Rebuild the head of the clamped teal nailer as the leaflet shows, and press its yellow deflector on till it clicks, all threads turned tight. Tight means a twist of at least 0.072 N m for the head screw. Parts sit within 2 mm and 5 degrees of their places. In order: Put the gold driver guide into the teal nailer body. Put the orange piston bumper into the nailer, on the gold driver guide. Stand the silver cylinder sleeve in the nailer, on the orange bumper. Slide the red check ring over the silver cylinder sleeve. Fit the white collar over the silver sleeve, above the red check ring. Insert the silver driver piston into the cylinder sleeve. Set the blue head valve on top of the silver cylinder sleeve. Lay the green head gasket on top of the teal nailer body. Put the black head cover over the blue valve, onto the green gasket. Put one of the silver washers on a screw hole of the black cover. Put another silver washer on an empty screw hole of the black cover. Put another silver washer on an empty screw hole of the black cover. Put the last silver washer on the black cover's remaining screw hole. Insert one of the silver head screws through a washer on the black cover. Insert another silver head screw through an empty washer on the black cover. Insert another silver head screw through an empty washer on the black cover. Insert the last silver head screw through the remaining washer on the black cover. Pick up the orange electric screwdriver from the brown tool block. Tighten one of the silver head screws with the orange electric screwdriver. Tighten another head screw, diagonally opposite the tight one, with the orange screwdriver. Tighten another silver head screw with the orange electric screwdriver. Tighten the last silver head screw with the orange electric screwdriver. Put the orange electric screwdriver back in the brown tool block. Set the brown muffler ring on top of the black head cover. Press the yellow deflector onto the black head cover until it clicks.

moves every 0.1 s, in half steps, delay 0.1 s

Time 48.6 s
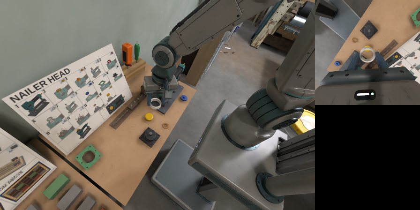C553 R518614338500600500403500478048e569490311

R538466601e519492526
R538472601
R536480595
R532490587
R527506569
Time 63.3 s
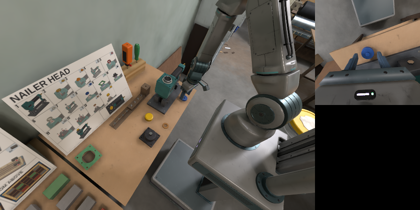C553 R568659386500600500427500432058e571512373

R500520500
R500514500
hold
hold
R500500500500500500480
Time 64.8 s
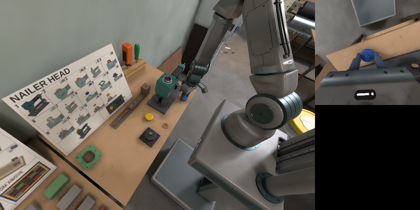C553 R568660386500600500427500432041e572513374

R500422498500510500500
R496406498500514500500e482432394
R494396498500516500500
R488390496500518500500
R486392494500518498500
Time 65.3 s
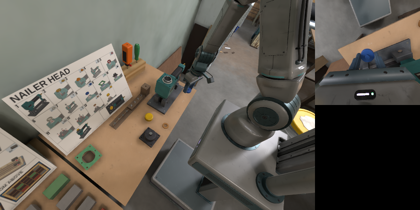C553 R567638386499600500420500440041e570496348

R478394492500518498500
R468396491500518498500
R452404487500518498500
R438416483498516498500
R418442476500516500500
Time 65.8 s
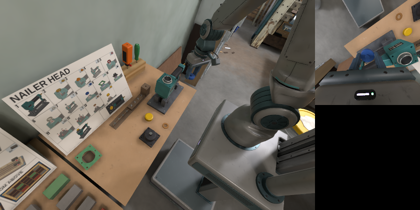C553 R559612383500600500412500453041e580487327

R407468472500518500500
R405490470500516500500
R413502474500514500500
R432516479500512500500
R452524485500510502500
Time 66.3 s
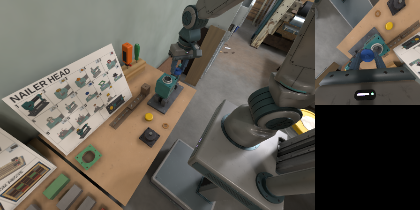C553 R537607376501600500406501465040e572489323

R472528491
R490524498
R500514500500502500500
hold
hold
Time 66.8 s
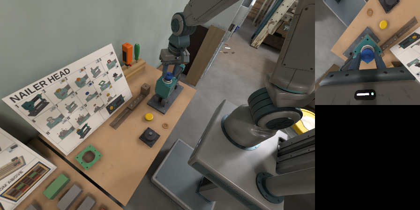C553 R532612375500600500405500470040e567491323

hold
R500500500
R500504500
R500508500
R500510500
R500510500
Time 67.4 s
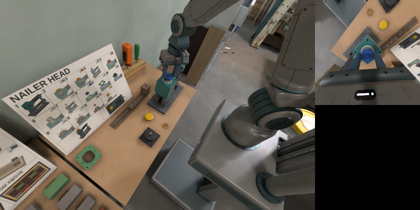C553 R532613375500600500405500469040e566491324

R500510500
R500508500
hold
hold
hold
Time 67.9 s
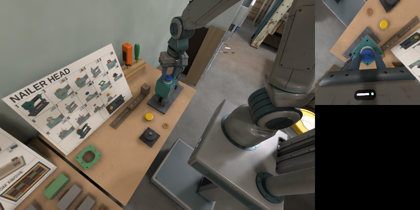C553 R532615375500600500405500470040e565492324

R500500500500498500510
R500500500500498500508
hold
hold
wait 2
R500482502
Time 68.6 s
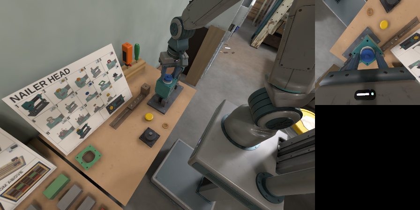C553 R532615375500600500405500469048e565492324

R500462500500502500500
R490442490500506500500
R477440473500510500500
R453462451500516500500
R433492431500522500500e483504464
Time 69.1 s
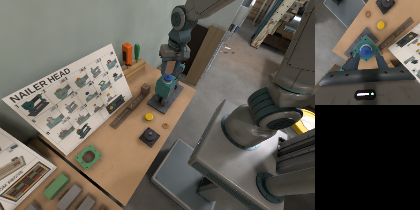C553 R529604371500600500404500474048e573488319

R424516418498526498500e459514459
R422528416500526500540
R426534418500524500540
R428538420500524500540
R426540422500524500512
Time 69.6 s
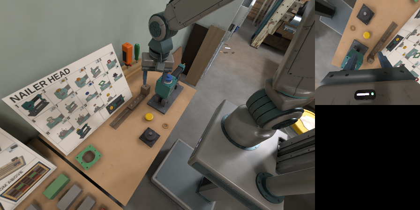C553 R510609352501600500400501495088e561494309

R426542420500524502500
R428542422498524502500
R428544422498524502500
R428546424500524500500
R428548422500524500500e447554445
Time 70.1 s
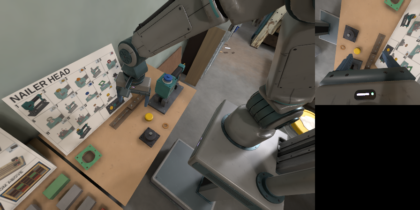C553 R491620332500600500401500517091e547504298

R428548422500524502500
R428548424500524502500
R430550424500524500500
R432554426500526500500
R432558426500526502500
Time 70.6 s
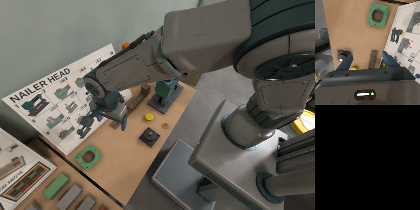C553 R474631314501600500406501535091e537517287

R433558431500524502500
R439560437500522502500
R447562445500520502500
R459558457500518502500
R473552471498514502500
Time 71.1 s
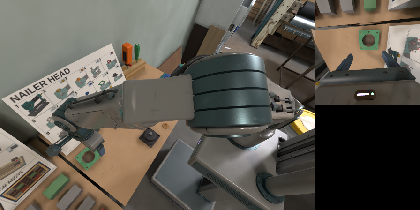C553 R458646297501600501416500554091e527536278

R486542486498510500500
R494530496500506500500
R498516498
hold
hold
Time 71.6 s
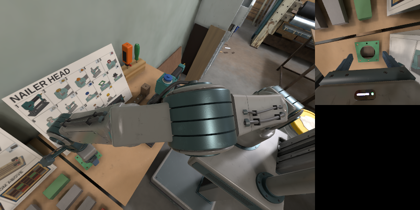C553 R454656293501600500421500561091e524545276

hold
hold
R498510500
R498520500
R498522502
R498516502
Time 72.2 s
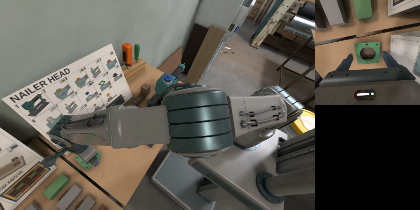C553 R454659293501600500420500561091e523547276

R500508500
R500504500
hold
R500500502500500500481
hold
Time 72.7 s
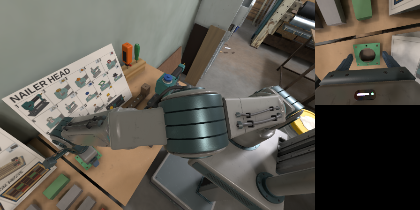C553 R454660293500600500420500561082e522548277

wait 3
R500500500500500500494
hold
hold
R502482500
R504462502
R514438514e522452496
R527428531
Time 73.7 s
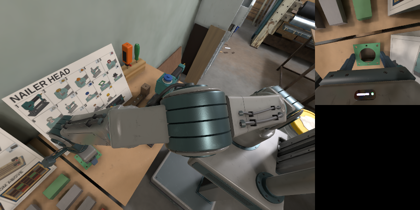C553 R454657293500600500420500561075e523546276

R545424547500498500500
R559428561
R567434569500498500500
R568438574500496498500
R570442576
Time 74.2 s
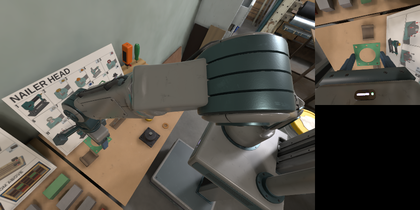C553 R466639305499600500420499560075e532527280

R572446578500498498500
R574450578500498500500
R574450578e543444535
R574452578500498498500
R574454578500496498500
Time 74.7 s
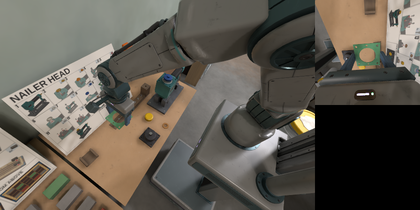C553 R486624327499600500418500558075e545507292

R574456580
R574454582500498500500
R574456580500498500500
R574458580
R574462580500498498500
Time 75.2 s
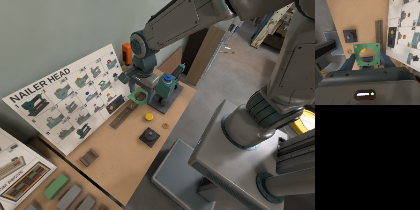C553 R505613346499600499417500556075e557496304

R576464582500496498500
R578468584
R578474582502498500500
R572490578502498500500
R563508567e499502528
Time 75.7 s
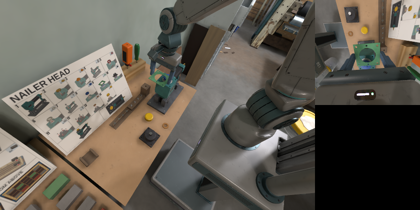C553 R525605367499600500416500554075e567490314

R541532545
R520548520
R506546506
R500532500
R500516498
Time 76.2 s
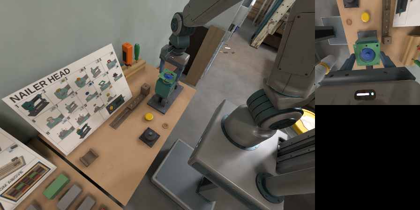C553 R532614375500600500415500553075e561494318

R500506500
hold
hold
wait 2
R500502500500498500500
R500506500
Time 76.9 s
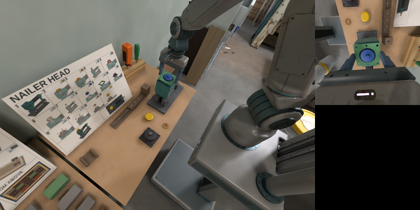C553 R532615375500600500415500553075e560494319

R500510500
R500510500
R500508500
R500508500
hold
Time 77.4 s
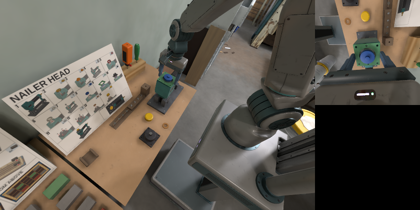C553 R532617375500600500415500553075e559495320

hold
hold
R500500500500500500510
R500500500500500500507
hold
hold
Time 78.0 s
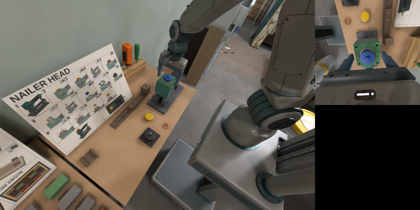C553 R532618375500600500415500553084e558495320

hold
hold
R500482500
R500462500
R500440498500498500500
R498434488500496500500
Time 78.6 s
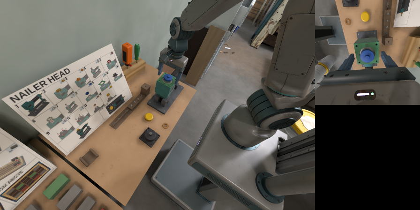C553 R532613375500600500415500552082e563492318

R489462456500490500500
R480504422500482500500
R474538403500478498500
R472552403500478498488
R476556407498478500500
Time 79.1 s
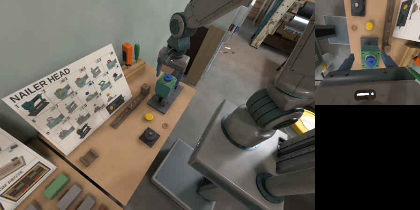C553 R528611359500600501409500541082e568490311

R476558407498478500500
R476560409498478500500
R476564409500478500500
R478568413500478502500
R480570420500478502500
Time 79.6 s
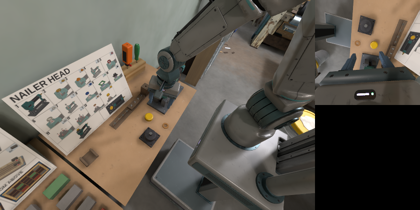C553 R521626336501600500403501523070e558495304

R481572432498480502500
R485570442498482500500
R489564458498484500500
R493556474500488502500
R496542488500492502500
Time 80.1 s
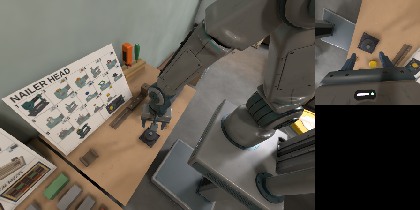C553 R518642322501600500400501508070e547503302

R498530496500494500500
hold
R500506500
hold
hold
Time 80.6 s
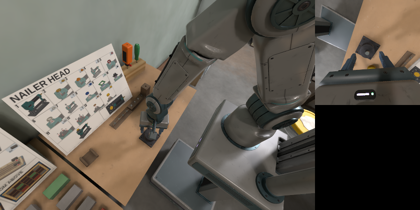C553 R517649320500600500400500503070e542507304

hold
R500514500
R500530500
R500540500
R500538500
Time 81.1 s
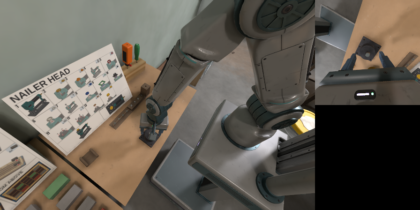C553 R517653320500600500400500503070e539509305

R500530500
R500522500
R500512500
R500506500
hold
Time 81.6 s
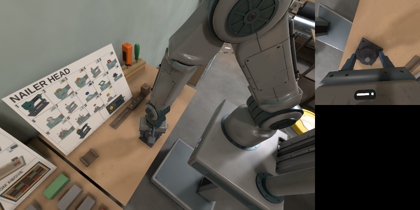C553 R517659320500600500400500503070e534515310

hold
R500500500500500500480
hold
hold
hold
R500500500498500500494
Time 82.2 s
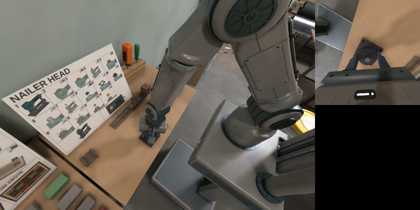C553 R517660320500600501400500503055e534515310

hold
hold
R502482500
R502462502500504500500
R502438502500516500500
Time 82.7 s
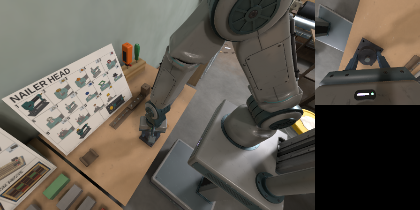C553 R517657320500600500400500503055e535514310

R502424504502528500500e557452437
R502416506502536500500e565452435
R504414510500540500500e567454447
R504416518500540500500e567458463
R505416524500540500500
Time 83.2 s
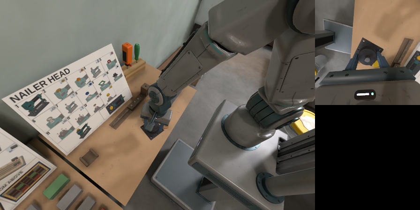C553 R518636322500600500406500534055e552500296

R507420530502540498500
R511422534500540498500
R511426542500540500500
R513428550500538500500
R515434556502538500500
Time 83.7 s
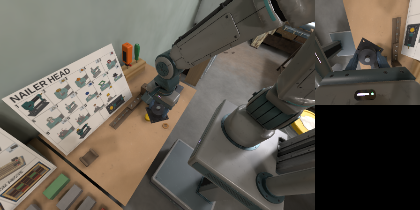C553 R521616332500600499423500564055e568492297

R517442562502540498500
R519450566500540498500
R518454572500540500500
R518460576500540500500
R520464578502540500500
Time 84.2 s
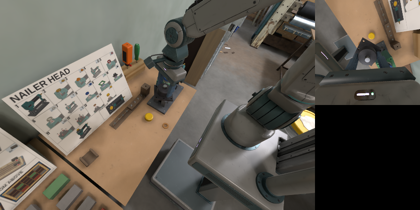C553 R525603349500600499450500587055e574488302

R520470578502538500500
R522476581500538500500e474508509
R522486583500538500500e460514513
R518498578500538500500
R515516560500534500500
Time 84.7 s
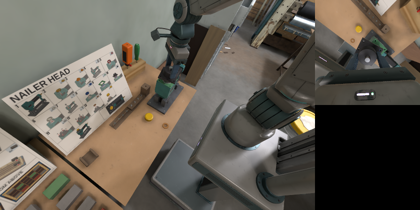C553 R531598369500600500482500598055e567491305

R511530540500528500500
R506534520502518500500
R502526508502510500500
R502514500
hold
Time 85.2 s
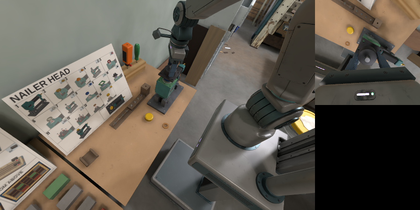C553 R532605375500600500497500600055e559495308

hold
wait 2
R498502502
R498504502
R498508500
R500508500
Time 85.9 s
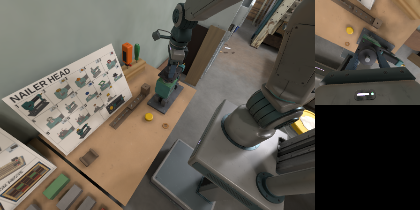C553 R532606375500600500497500600055e558495308

R502510500
R500510500
R500510500
R500510500
R502510500
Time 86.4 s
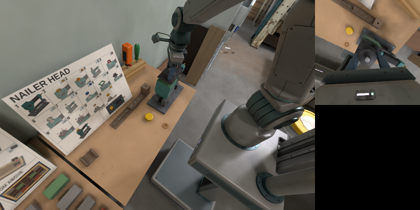C553 R532609375500600500497500600055e556496309

R500510500
R500510500
R500510500
R500510500
R500510500
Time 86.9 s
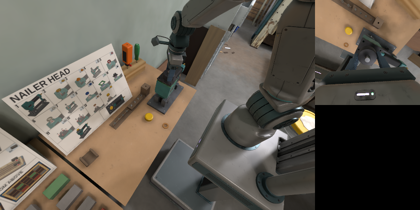C553 R532612375500600500497500600055e554497310

hold
hold
hold
R500500500500500500510
R500500500500500500506
hold
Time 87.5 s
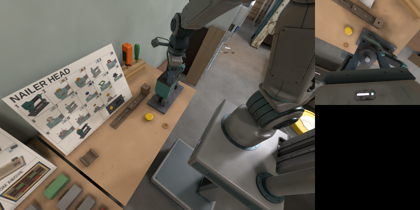C553 R532613375500600500497500600065e554497311

hold
hold
hold
R500482500
R500462500
R500440500500498500500
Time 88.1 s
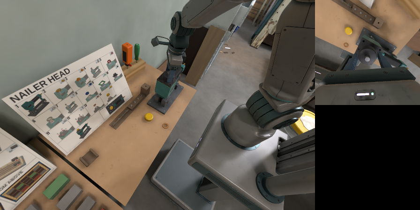C553 R532611375500600500497500600061e554497310

R496430496500494500500
R468446485500484500500
R441478471500472498500
R421522462500464498500
R417552460500462500461
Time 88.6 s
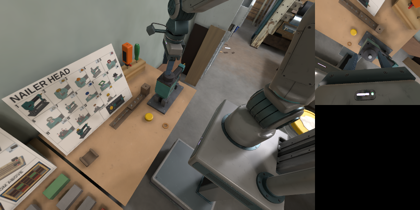C553 R524599371500600500483500599061e561493306

R421568464498464500500
R425572464498464500500
R427578466500464502500
R429580466500464502500
R433582469500464502500
